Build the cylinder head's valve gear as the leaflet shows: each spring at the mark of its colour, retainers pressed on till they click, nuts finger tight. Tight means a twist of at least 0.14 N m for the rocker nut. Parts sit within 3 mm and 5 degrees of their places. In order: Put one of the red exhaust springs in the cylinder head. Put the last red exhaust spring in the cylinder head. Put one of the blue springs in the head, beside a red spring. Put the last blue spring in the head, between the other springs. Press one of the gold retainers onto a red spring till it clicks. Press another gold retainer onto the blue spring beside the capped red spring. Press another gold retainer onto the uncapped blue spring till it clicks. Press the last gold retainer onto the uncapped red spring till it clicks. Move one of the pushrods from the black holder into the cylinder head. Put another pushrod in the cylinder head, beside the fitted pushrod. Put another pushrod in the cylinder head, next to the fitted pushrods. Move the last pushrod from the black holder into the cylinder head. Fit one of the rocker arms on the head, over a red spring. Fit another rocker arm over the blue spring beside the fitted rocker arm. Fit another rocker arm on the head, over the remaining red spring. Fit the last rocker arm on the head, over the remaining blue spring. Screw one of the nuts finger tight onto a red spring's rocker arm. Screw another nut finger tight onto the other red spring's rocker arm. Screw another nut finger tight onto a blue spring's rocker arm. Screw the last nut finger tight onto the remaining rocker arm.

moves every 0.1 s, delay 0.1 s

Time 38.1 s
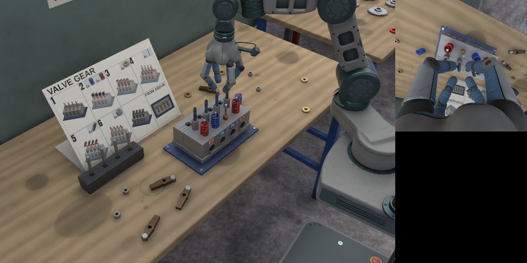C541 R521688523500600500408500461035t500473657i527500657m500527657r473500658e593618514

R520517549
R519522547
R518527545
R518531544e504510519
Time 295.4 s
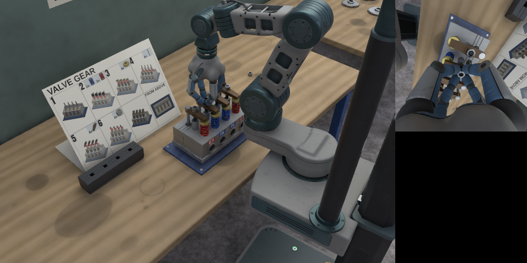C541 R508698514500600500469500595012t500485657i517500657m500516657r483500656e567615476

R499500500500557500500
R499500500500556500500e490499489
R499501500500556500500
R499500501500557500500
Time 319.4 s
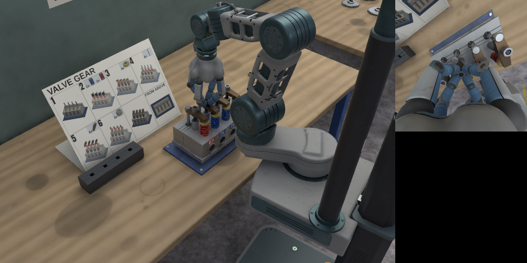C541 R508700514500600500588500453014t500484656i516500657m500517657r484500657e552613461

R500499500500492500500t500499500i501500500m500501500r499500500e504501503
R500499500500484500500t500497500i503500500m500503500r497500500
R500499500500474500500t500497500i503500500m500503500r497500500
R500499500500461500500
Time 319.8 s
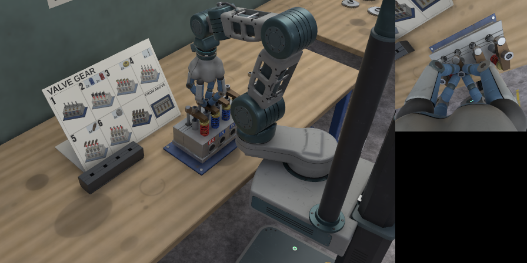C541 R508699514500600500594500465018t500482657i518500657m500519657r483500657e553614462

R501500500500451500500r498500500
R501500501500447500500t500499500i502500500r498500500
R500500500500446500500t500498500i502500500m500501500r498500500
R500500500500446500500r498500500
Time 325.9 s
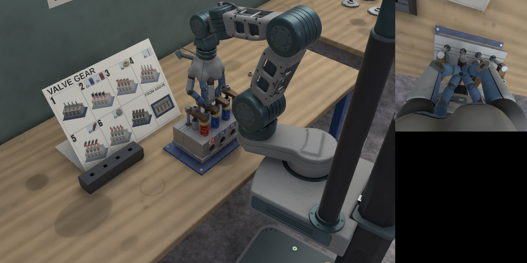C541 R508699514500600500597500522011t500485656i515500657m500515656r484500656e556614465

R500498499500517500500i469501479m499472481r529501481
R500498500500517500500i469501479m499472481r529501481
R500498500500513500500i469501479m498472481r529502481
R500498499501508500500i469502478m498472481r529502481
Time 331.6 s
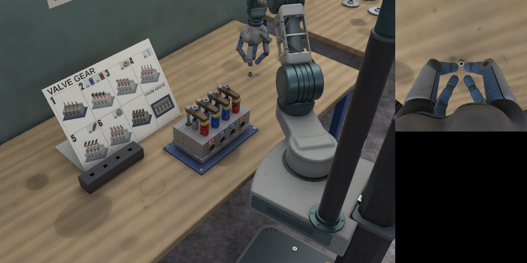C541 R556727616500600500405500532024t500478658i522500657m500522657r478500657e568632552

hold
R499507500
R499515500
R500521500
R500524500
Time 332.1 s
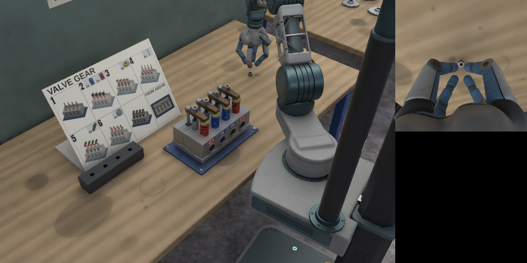C541 R555731617500600500405500532024t500478658i522500657m500522657r478500657e567634553

R500523500
R500520500
R500514500
R500509500
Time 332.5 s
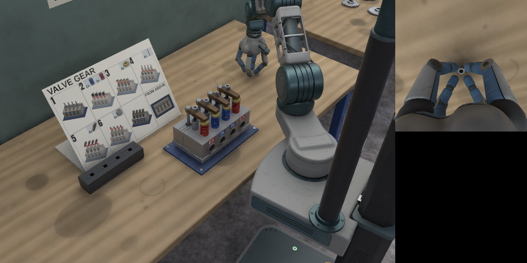C541 R555740617500600500405500532024t500478658i522500657m500522657r478500657e567637556

R500504500
hold
hold
Rt500505500i496500500m500496500r504500500
hold
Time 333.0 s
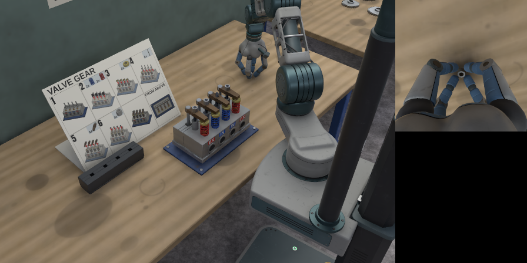C541 R555743617500600500405500532024t500478657i522500657m500522657r478500657e566638557

Rt500505500i496500500m500496500r504500500
Rt500505500i495500500m500496500r504500500
Rt500503500i495500500m500495500r504500500
Rt500500499i495500500m500501500r505500500
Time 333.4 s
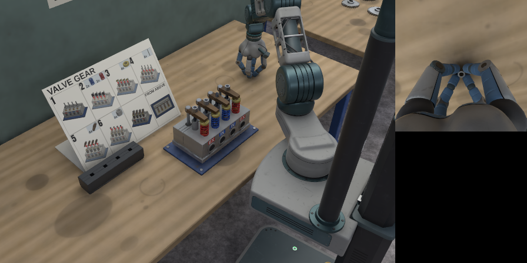C541 R556743617500600500405500532016t500484658i518500658m500518658r482500657e566638557

Rt500503498i496500498m500495498r504500498
Rt500507496i492500495m500491495r508500495
Rt500509496i488500493m500486493r512500493
hold
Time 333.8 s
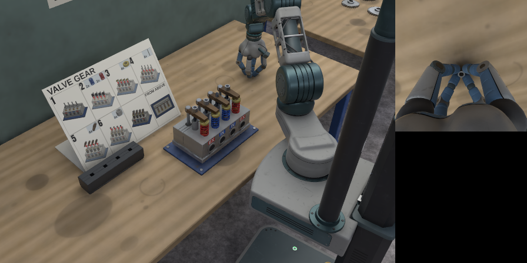C541 R555743617500600500405500532014t500484657i517500658m500517658r483500658e566638557

Ri489500494m500488494
hold
hold
R500492499500499500500
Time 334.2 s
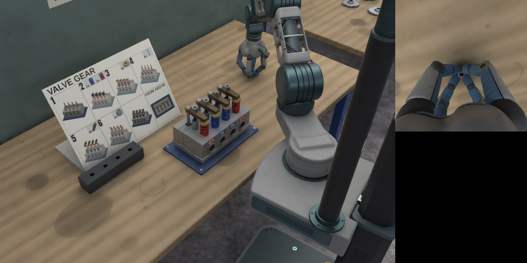C541 R555743617500600500405500532013t500485657i516500657m500517657r484500657e566638557

R499482497500497500500
R494473487500491500500
R489469476500484500500
R485467466500477500500
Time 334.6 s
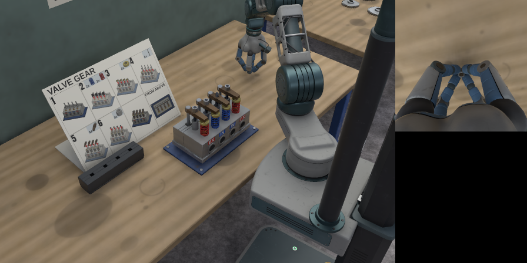C541 R554734613500600500403500523013t500485657i516500657m500517657r484500657e567634553

R484468461499472500500
R482470458499468500500
R482472457499465500500
R482473458499463500500
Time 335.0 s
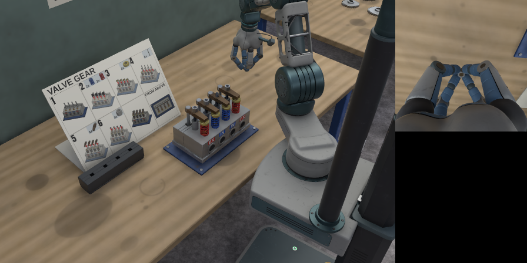C541 R547721596500600501402500480013t500485657i516500657m500517657r484500657e566621538

R483474459499463500500e508485465
R483476460499463499500e510488467
R483477461499463499500
R483478461499463500500
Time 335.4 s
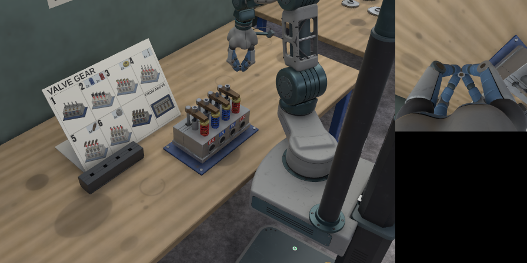C541 R539709576500600501432501426013t500485657i516500657m500517657r484500657e570613518

R483478461499463500500
R484478460499463500500
R483478459499462500500
R481479458499462500500
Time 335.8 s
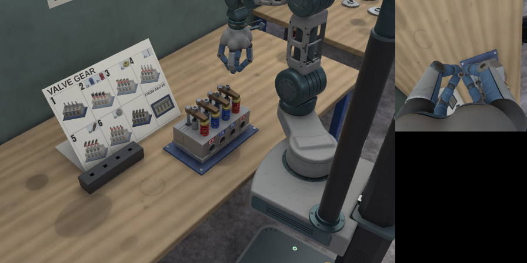C541 R532699559500600501482501402013t500485657i516500657m500517657r484500657e576612506

R481479457499463500500
R480480455499464500500
R480481453499466500500
R480485454499470499500
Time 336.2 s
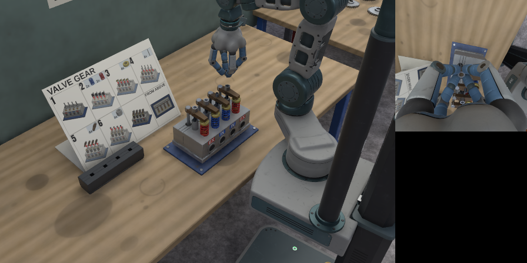C541 R525691542500600501529501404013t500485657i516500657m500517657r484500657e581612500

R481491458499474499500
R485502467499480500500
R490511477499486500500
R495513487499491500500
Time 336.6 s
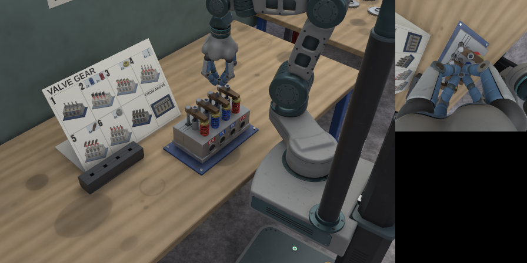C541 R518690526500600501560501420013t500485657i516500657m500517657r484500657e584613498

R498512495499495500500
R499507499
hold
R500500500
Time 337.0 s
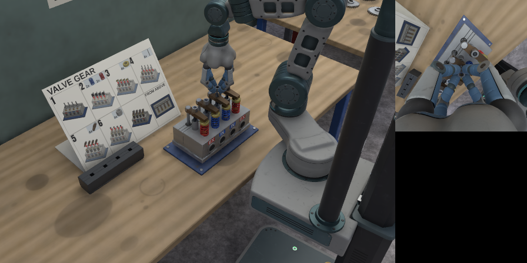C541 R517694523500600500565500424013t500485657i516500657m500517657r484500657e582613498

hold
Rt500506498m499487494
hold
hold
R500501501
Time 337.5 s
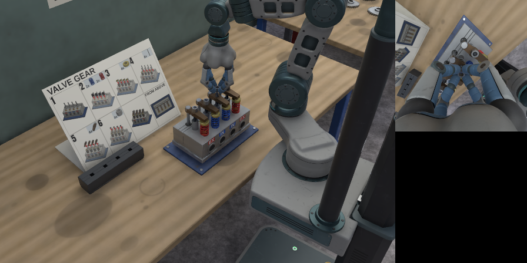C541 R517694523500600500565500424013t500485657i516500657m500517657r484500657e583613498

R500503501
R500504501
R500505501
R500505501
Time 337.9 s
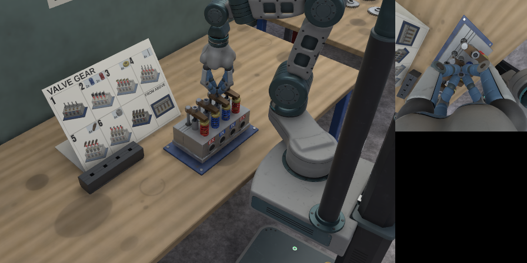C541 R517695524500600500565500424013t500485658i516500657m500517657r484500657e582613499

R500505500
R500505500
R500505500
R500504500
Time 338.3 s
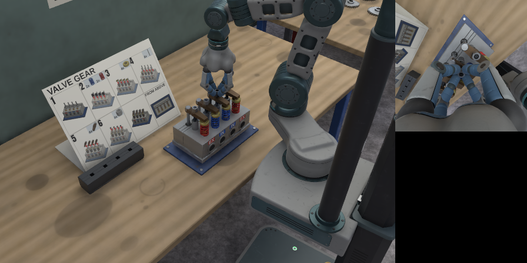C541 R517698524500600500565500424013t500485658i516500657m500517657r484500657e581613499

hold
Rt500507496i490500495m499487493
hold
Rm499487493
R500500501500507500500t500508496i488500494m499485492r514500492
R500500501500519500500m499485492r515500492
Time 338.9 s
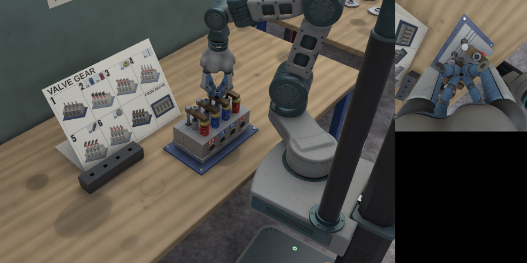C541 R517698524500600500565500424013t500485657i516500657m500517657r483500657e581613499

R500501501500534500500m499484492
R501501501500547500500m499484491
R501500501500555500500m499485492
R501500501500557500500m499484492
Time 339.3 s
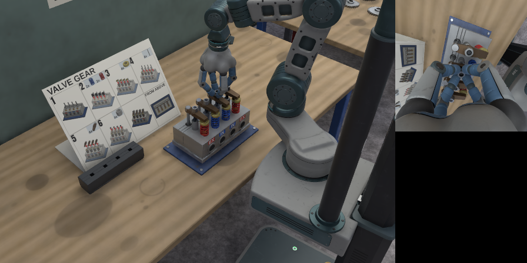C541 R517698524500600500513500401013t500485657i516500657m500517657r484500657e581613496

R501501500500557500500m499485492
R500500500500557500500m499484492
R500500500500557499500m498484491
R500501500500557499500m498484491
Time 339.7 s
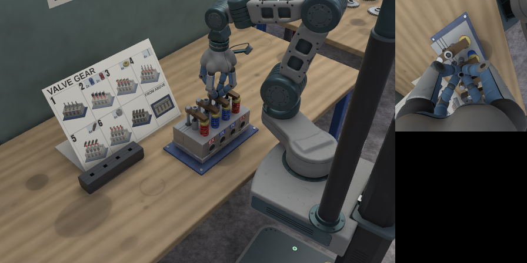C541 R517698524499600500442500418013t500485657i516500657m500517657r484500657e580614493

R500500500500557500500m498484491
R500500500500557500500m498485492
R500501500500557500500m498485492
R500500500500556500500m498485492
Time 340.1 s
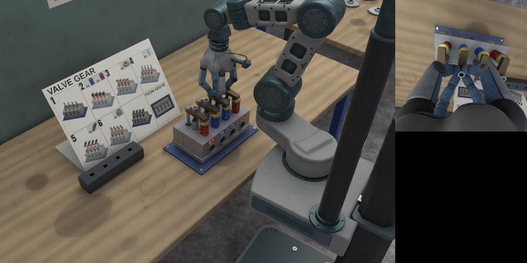C541 R517698524500600500400500501013t500485657i516500657m500517657r484500657e576615485

R500500500500556500500m498485492
R500501500500557500500m498485492
R499500500500557500500m498485492
R499500500500556500500m498485492
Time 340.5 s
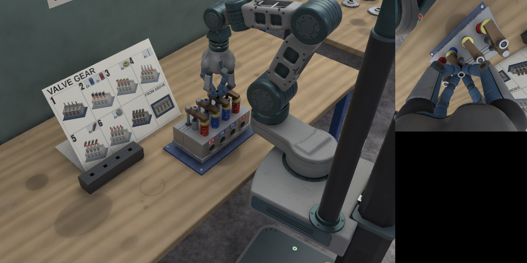C541 R517698523500600500435500576013t500485657i516500657m500517657r484500657e571615479

R499501500500556500500m498485492
R499500501500556500500m498485492
R499500501500556500500m498485492
R499500501500557500500m498485492
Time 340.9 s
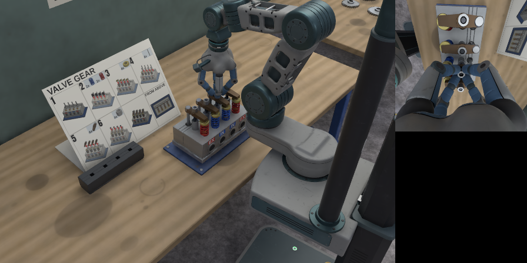C541 R517698523500600500504500600013t500485657i516500657m500516657r484500657e566615474

R499500501501557500500m498485492
R499500501501556500500m498485492
R499500501500556500500m498485492
R500500501500557500500m498485492r515500492
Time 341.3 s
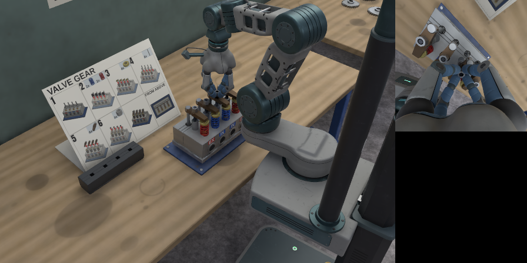C541 R517698523500600500578500563013t500485657i516500657m500517657r484500657e560615469

R500500501500557500500m498485492
R500500501500556500500m498485492
R500500501500551500500m498485492
R500500501501542499500m498485492
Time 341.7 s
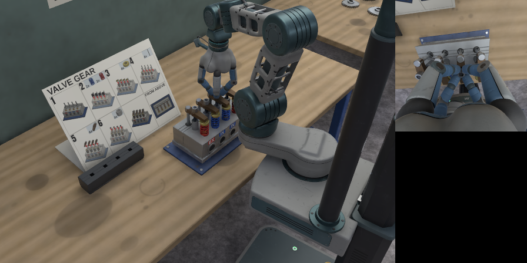C541 R517698524499600499598500482013t500485657i516500657m500517657r484500657e553614465

R500500501501528499500m498485492
R500500501500513500500m498484492
Rm498484492
Rm498484492
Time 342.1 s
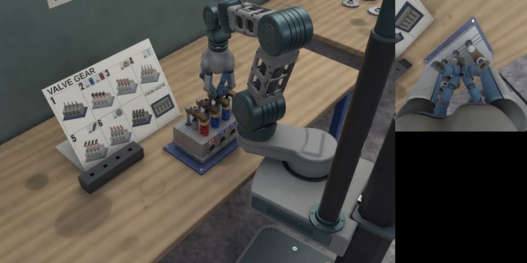C541 R517699524500600500581500442013t500485657i516500657m500517657r484500657e551613464

Rm498484492
R500500501500498500500t500504498i494500497m499492496r508500496
R500500501500495500500t500499500i499500500m500500499r499500500
R500500501500487500500t500498500i502500500m500502500r498500500
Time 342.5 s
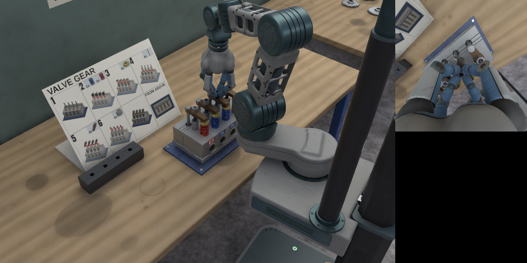C541 R517698524500600500581500442013t500485657i516500657m500517657r484500657e551613464

R500501501500478500500t500496500i504500500m500504500r496500500
R500501500500465500500t500496500i504500500
R500500500500453500500i503500500e512503506
R501500499500446500500t500498500
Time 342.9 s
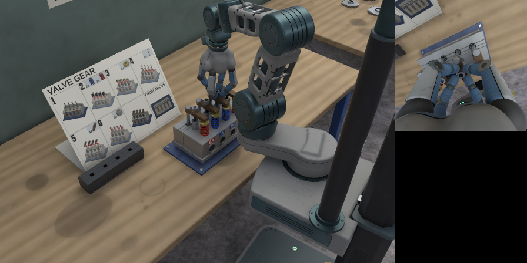C541 R517699524500600500596500472021t500481657i519500657m500521657r480500657e553614465

R501500500500443500500t500498500i501500500
R500500500500443500500i502500500r499500500
R500500500499443500500
R500500500499443500500m500501500
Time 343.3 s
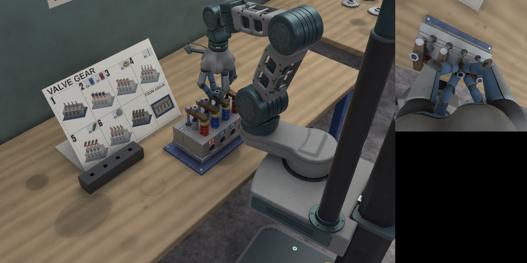C541 R517699524500600500579500561024t500478657i521500657m500521657r479500657e560615469

R500500500500443500500
R500500499500443500500e517501513
R501499500500443500500
R501500501499444500500
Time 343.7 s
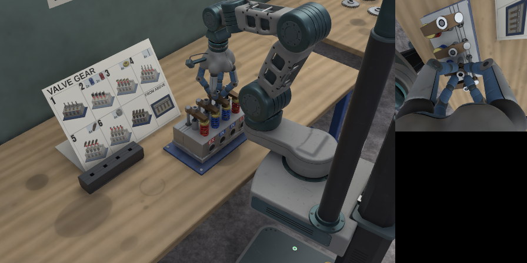C541 R517699524500600500516500599025t500478657i522500657m500522657r478500657e565615473

R500500500499444500500
R499500500500443500500
R500499500500443500500
R500500500500443500500
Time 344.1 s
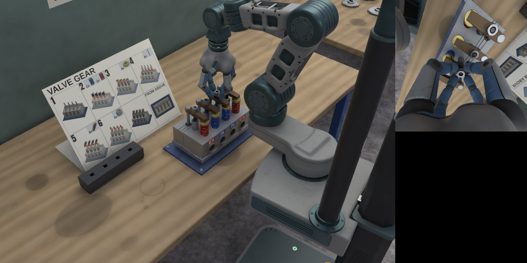C541 R517698524500600500428500569025t500478657i522500657m500522657r478500657e572615481

R500500500500443500500
R500500500499444500500
R500500500499444500500
R500500500500443500500
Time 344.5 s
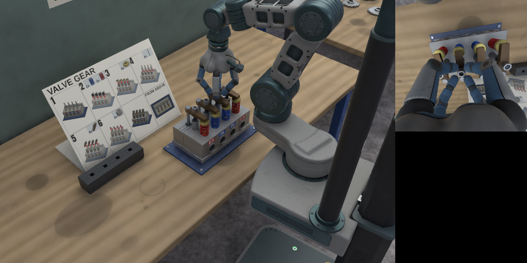C541 R517698524500600500400500491025t500478657i522500657m500522657r478500657e576615487

R500500500500443500500
R500500500500443500500
R500500500500443501500
R500499500500444501500
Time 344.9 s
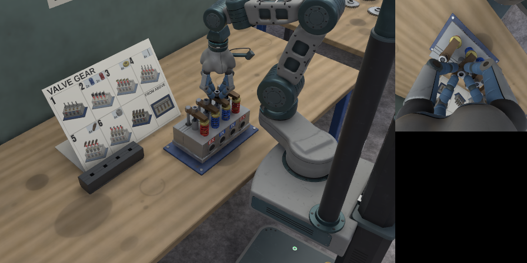C541 R517699524500600500434500425025t500478657i522500657m500522657r478500657e578614492

R500500500500444500500
R500500500500443500500
R500500500500443500500
R501500500500448500500
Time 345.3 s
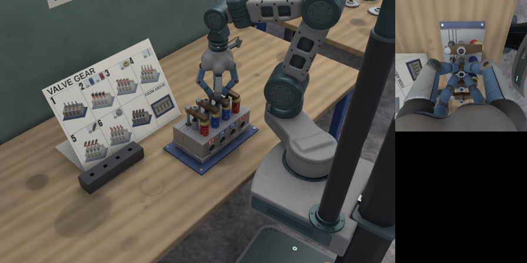C541 R517698524500600500524500403025t500478657i522500657m500522657r478500657e581613498

R500500500500457500500
R500500500500472501500
R500500500500488501500
R500500500500497500500
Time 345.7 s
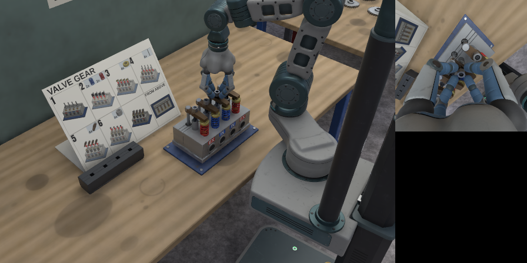C541 R517698524500600500571500429025t500478657i522500657m500522657r478500657e582613499

hold
hold
R500500500500504500500t500504500i496500500m500495500r504500500
R500500500500508500500
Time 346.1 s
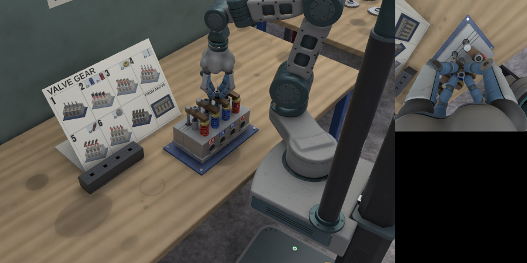C541 R517699524500600500571500430025t500478657i522500657m500522657r478500657e582613499

R500500500500517500500t500504500
R501500500500528500500t500504500i496500500m500495500r504500500
R500500500500541500500t500504500i496500500m500495500r504500500
R500500500500551500500t500502500m500500499r499500500
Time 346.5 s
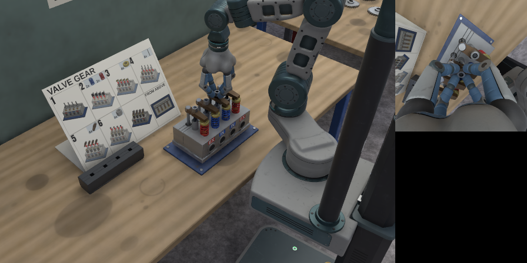C541 R517699524500600500544500410016t500483657i518500657m500518658r482500657e581613498

R500500500500556500500i499500499m500497498r501500499
R500500500500557500500t500505497i494500496m500491495r507500496
R499500500500557500500t500508496i488500494m500485493r513500494
R499500500500557500500t500510494i486500492m500482491r515500492
